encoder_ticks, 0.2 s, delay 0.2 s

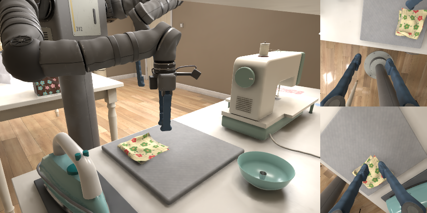R joints 56 39 -62 97 106 -122 -119, 536 -217 110, 0 -1 -100, 51 -86 1, 28. L joints 101 17 -110 121 -122 81 -127, 395 -12 191, 14 -8 -99, -48 -88 0, 70. Camera 754 -794 386, -35 87 -34, 93 37 -1
2683,2486,1347,3146,3252,664,692,28,3201,2244,802,3427,664,2966,607,70

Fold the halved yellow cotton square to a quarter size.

2641,2474,1327,3114,3165,738,877,27,3201,2244,802,3427,664,2966,607,70
